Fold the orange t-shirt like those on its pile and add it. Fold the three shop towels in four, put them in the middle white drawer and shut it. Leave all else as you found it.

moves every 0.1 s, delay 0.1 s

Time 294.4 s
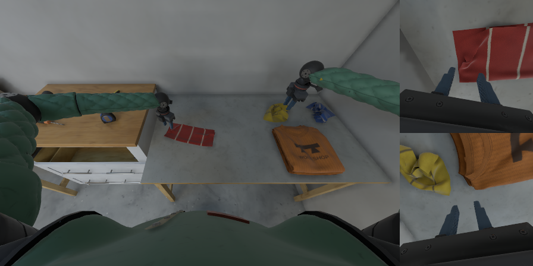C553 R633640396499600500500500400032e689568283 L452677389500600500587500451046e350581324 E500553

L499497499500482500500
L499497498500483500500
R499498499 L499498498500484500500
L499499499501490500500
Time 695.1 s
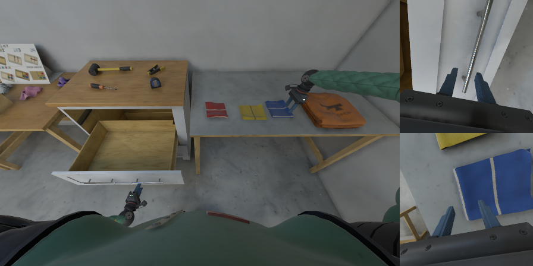C553 R652660414491599493499507600050e679554304 L400746313499541591500591459036e334632213 E500553

R498504496500500499500 L505455498496500500500
R498504495 L506451499496500500503
R498504496500500499500 L507453499496500500500e481468513
R498504496500500499500 L508457499496500500500
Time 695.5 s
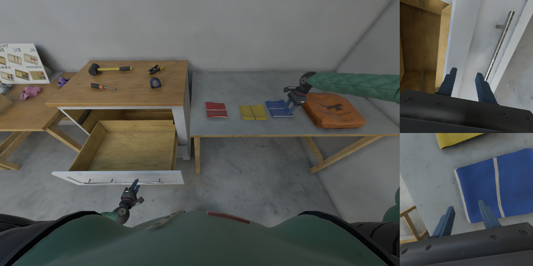C553 R652663412492599493499507600050e679555304 L403727313499547588500588453039e325618214 E500553

R498503497500500499500 L510461503494501499500
R498503497 L511466506493501499504
R498503497501500499500 L513470513493501499500
R498503497 L517471521492501499500
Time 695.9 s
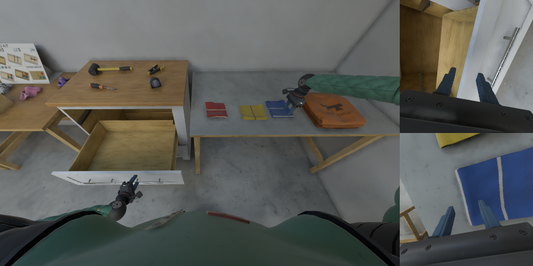C553 R651665411493599493499507600050e679555304 L407711315500555583501583445043e319606220 E500553

R499502497 L520472528491501499500
R499502497e496499508 L521473533491501499503
R499503497e496501507 L523474536492501499500
R498502497500500499500 L525475538492501499500
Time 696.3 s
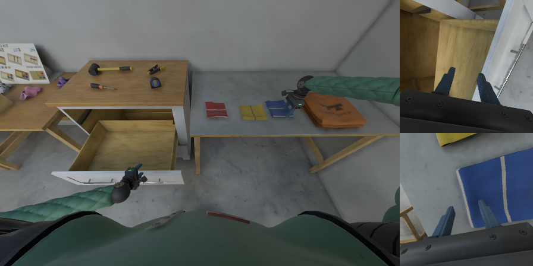C553 R651667411494600493499507600050e679555304 L416699328502566576501576434046e318605228 E500553

R498503496 L526475538491501499500
R498502497 L527475538491501499504
R499502498 L527475535491501499500
R499502498 L526475531492501499500
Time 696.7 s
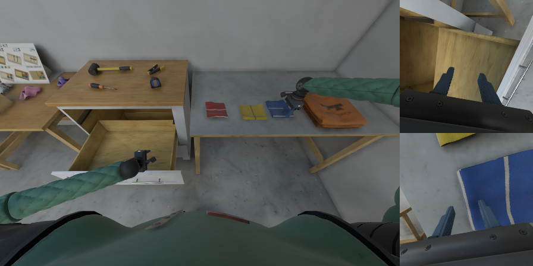C553 R650669409494600493499507600050e679555303 L428688344503575566501566425050e322614240 E500553

R499502498 L526473527492501499500
R499502498 L527471524491501499500e519519541
R500501498 L528470523491501498500e521517543
R500501498 L528470522492500498500e523518543
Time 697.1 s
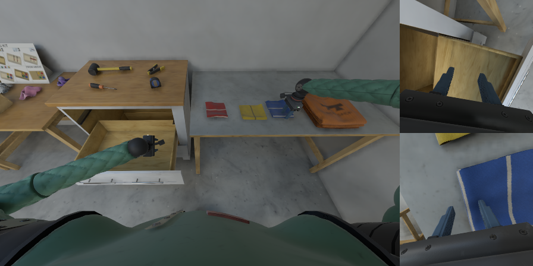C553 R650671409494600493499507600050e679556303 L440677356506583556500556417050e329623255 E500553

R499502498 L529468521492500499500
R499502499 L530466521491500499500
R499502499 L530469520492501499500
R499501498 L531471520492501499500
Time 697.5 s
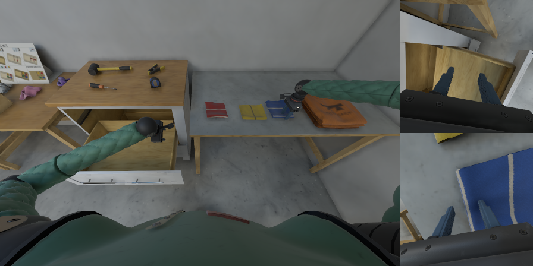C553 R650672409494600493499507600050e679557303 L453663366507589545501545411050e340630274 E500553

R499500498 L532473519492500499500
R499500499 L532476519492500499500
R499500499 L533481519491500499500
R499499498 L534485519491500499500
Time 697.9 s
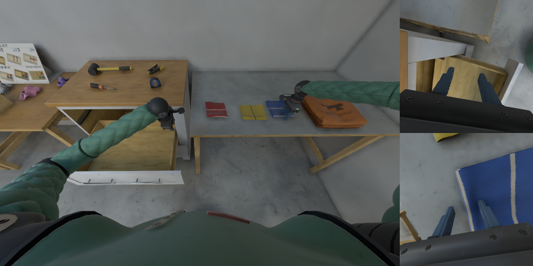C553 R650674408494600493499507600050e679557303 L467653374509594533501533406050e354634293 E500553

L534491519492501499500
L535495519493501499500
R499499497 L536498520494500500500
R499499496 L535499520494500500500
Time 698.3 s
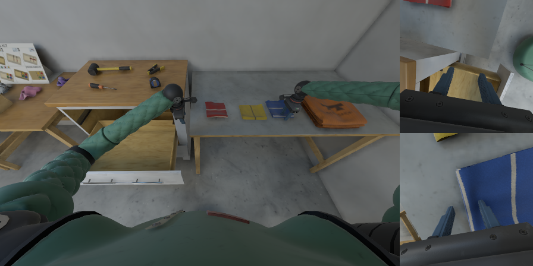C553 R650674408494600493499507600050e679557303 L482650383510597521501521402050e371637310 E500553

R499498495 L537499519494500500500
R499498495 L537499519494500501500e536486535
R499499494 L538501519494500501500e536482536
R499498494 L538501520494499500500
